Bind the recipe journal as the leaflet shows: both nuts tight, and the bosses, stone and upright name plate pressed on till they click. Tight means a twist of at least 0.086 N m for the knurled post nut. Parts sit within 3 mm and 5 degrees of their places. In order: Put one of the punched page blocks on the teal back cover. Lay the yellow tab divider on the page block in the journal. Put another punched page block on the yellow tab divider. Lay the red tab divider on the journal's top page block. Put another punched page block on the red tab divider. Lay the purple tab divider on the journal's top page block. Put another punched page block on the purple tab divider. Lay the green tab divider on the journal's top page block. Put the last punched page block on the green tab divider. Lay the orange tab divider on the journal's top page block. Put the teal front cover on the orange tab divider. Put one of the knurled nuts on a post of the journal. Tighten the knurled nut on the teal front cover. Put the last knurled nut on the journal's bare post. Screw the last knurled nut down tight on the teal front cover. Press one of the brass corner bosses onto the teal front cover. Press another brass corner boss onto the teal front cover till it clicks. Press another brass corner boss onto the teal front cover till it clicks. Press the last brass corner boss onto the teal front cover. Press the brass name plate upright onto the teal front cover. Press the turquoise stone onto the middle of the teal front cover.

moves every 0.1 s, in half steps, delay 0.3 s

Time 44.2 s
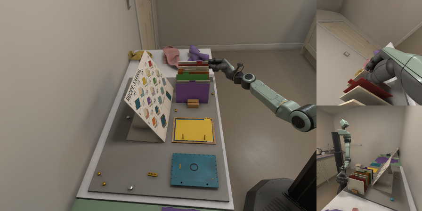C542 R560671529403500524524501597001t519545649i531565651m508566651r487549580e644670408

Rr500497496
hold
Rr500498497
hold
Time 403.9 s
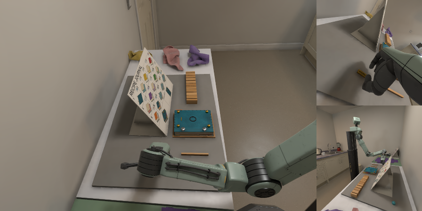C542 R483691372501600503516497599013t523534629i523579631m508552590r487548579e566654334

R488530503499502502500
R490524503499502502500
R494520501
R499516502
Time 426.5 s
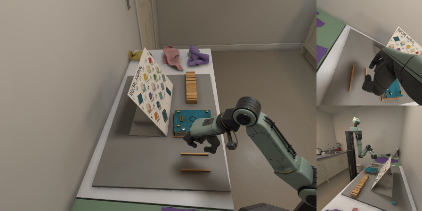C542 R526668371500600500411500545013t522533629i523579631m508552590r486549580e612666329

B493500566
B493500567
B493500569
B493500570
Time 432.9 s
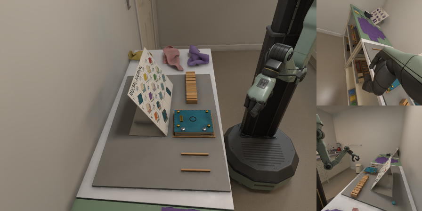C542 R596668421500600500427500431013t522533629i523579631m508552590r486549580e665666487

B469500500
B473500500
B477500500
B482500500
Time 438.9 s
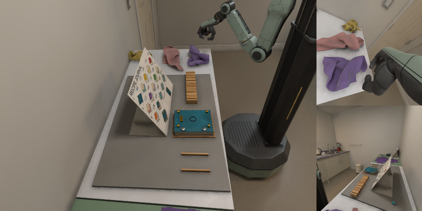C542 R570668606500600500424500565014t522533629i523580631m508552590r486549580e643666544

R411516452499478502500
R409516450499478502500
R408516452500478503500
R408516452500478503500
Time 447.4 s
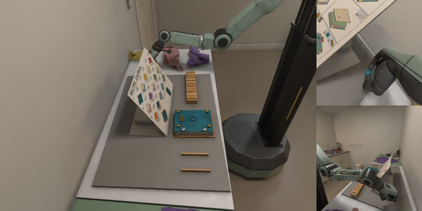C542 R469688540493600495408491461009t522535629i524574632m508552583r486549574e584642547

R601466484490484507500
R599470470490484507500
R593474455490482507500
R582480437492478507500
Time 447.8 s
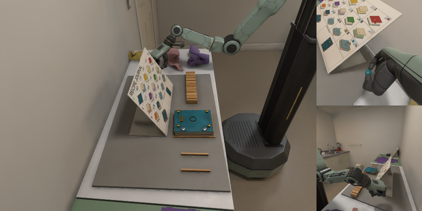C542 R488681540487598488413483454009t522535629i524574632m508552583r486549574e600653548

R568486419494478505500
R552492406498478503500
R540496399499478502500
R529502394500480500500
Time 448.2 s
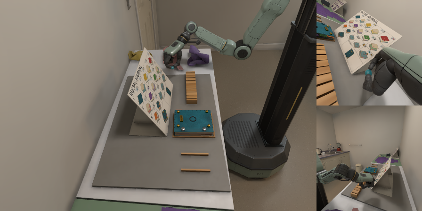C542 R508675530482596480421474445009t522535629i524574632m508552583r486549574e616660545

R520506392503482500500
R514508390506482499500
R510510389507482498500
R506512391507484498500
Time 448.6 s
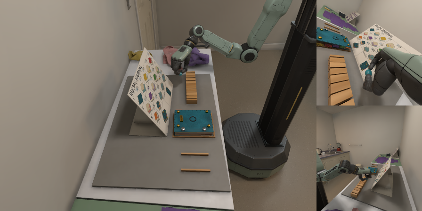C542 R518674509484596477431473433009t522535629i524574632m508552583r486549574e622663539

R503512391507484498500
R502514390508484496500
R503516388509484495500
R502516390511484496500
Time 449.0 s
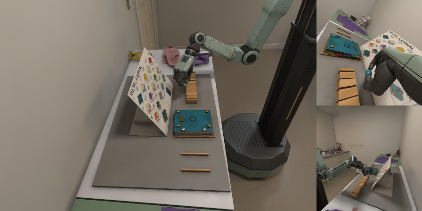C542 R520676485488597481440478423009t522535629i524574632m508552583r486549574e619662533

R500516392511484496500
R502518396511484496500
R504520407511486496500
R504518432508490496500
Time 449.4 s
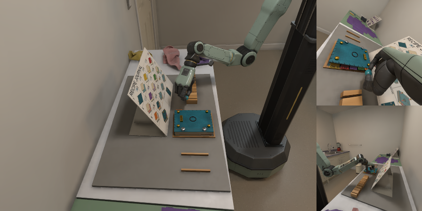C542 R521680461493599488449487415009t522535629i524574632m508552583r486549574e611658523

R503512460504494498500
R502506484
hold
R500500500
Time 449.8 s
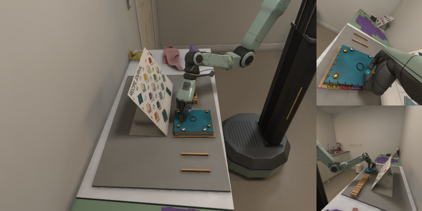C542 R522684441498600497458496409009t522535629i524574632m508552583r486549574e604652512

hold
R504502495
R511506486
R519510479500498500500
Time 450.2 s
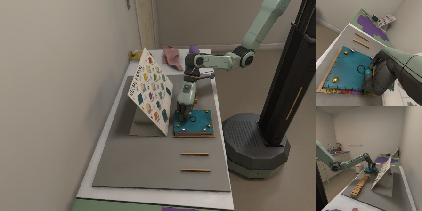C542 R522685439498600497459497409009t522535629i524574632m508552583r486549574e604651511

R520512480
R515512484
R508514493
R502512497
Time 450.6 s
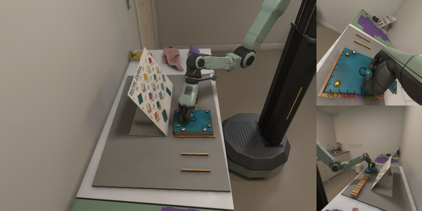C542 R525686437498600497459497409009t522535629i524574632m508552583r486549574e605652510

R500506500
hold
hold
R500510500t501504498i501494497r500501500
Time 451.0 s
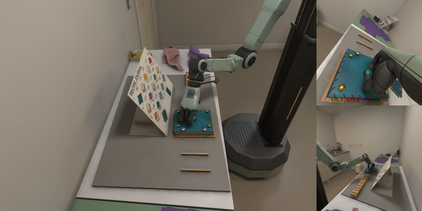C542 R527689434498600497459497409009t523535629i524573631m508552583r486549574e606652510

R500518500t502511495i502488493m500500499r500501499
R500524500t502519491i503481489m500500498r500501498
R500528500t503524489i504477487m500500496r500501497
Rr500501497
R504526498t500523489m500500496r500501497
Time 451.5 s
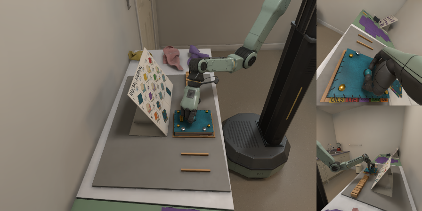C542 R527689434498600496459496409009t523535629i524574631m508552583r486550574e606652510

Rm500501497r500501497
hold
R497524500t503522490i503478488m500501498r500501498
R497514500t503517492i503481490m500501498
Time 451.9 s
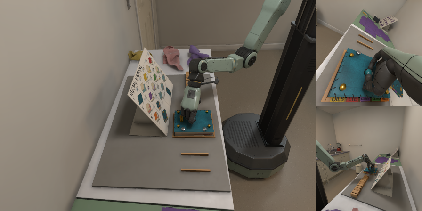C542 R527690434498600496460496409009t521536628i525574631m508553579r486551570e607653510

R497504500t502513495i501485493m500501498r500501498
R500494500t500509497i498490496
R503486500t499507497i493493496
R496484502t503505497i499493496r500500501
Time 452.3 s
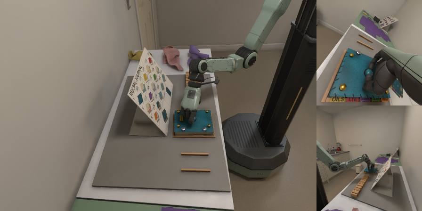C542 R527690435498600497459496409009t523536629i527574631m508554576r486552567e606653510

Rt503504497i501494496m500500501r500499501
Ri501495497m500499502r500499502
Rt500503498m500499503r500499502
Rt499500500i500500501m500499503r500499503
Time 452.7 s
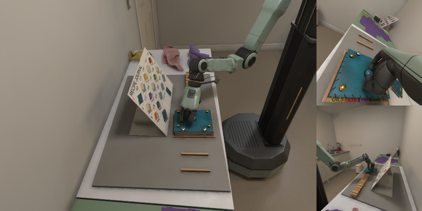C542 R527688434499600497460497409010t522535630i524573632m508555575r486553566e606653510

Rt499499502i499501502m500499513r500497512
R501504498t499502502i500498502
Rt500504501i500496501
Rt500506500i501495500
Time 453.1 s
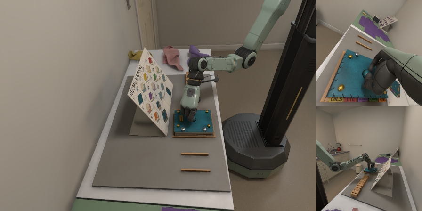C542 R527687434498600497459496409003t523539627i525568629m508553578r486551569e606652510

R500502500t500506500i500495500
Rt500505500
R500504500i500497500
Rt500498500i499507499
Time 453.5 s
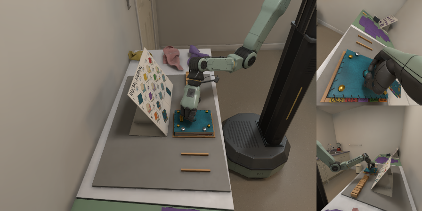C542 R527687434498600497459496409000t522542629i525566631m508553589r486548580e606652510

Rt501494499i499513498
Rt501488499i498516498
Rt501484501i498512500
Rt501483501i499509501
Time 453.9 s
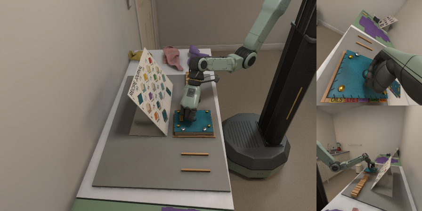C542 R527687434498600497459496409000t522544629i525565631m508553589r486549580e606652510

Rt500492500i499506501
Rt500499500
Rt499503500i500501500
R500494500
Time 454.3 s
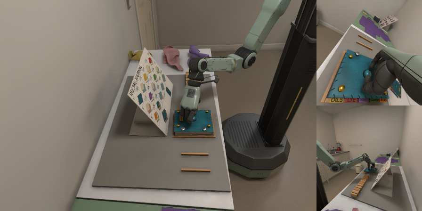C542 R527688434498600497459497409020t523528629i523582630m508553589r486549580e606652510

R500486500
R500484500
hold
hold
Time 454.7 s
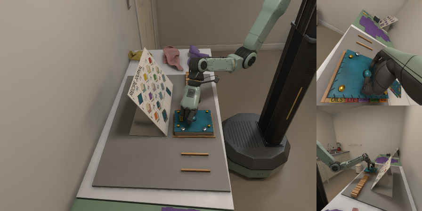C542 R527687434498600497459497409023t522527629i522585631m508553589r486549580e606652510

hold
hold
hold
R499496502
hold
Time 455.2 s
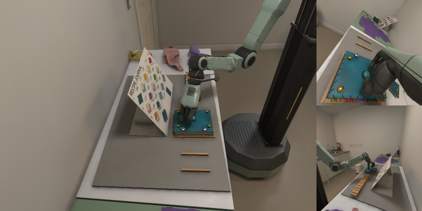C542 R527685434498600497459497409022t522527629i523585631m508553589r486549580e606652509

hold
hold
R508480499t500497500i499504500
R521460499t499493504i498507504
R537444498t497490510i498508508
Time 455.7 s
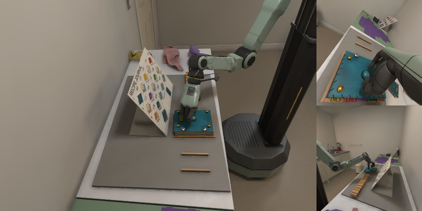C542 R527685434498600497459497409022t522527629i523585631m508553589r486549580e605652509

R551438496t497489514i498507512
R558432494t496495510i499503508
R559430495t499498505i499504506
R554434496t499501501
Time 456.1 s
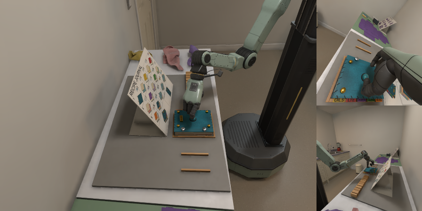C542 R531677434498600497459496409032t521521633i521592635m508553590r486549580e607653509

R548442497t501500500
R536454495t501500500
R522468497t501498500
R511484499t501498501
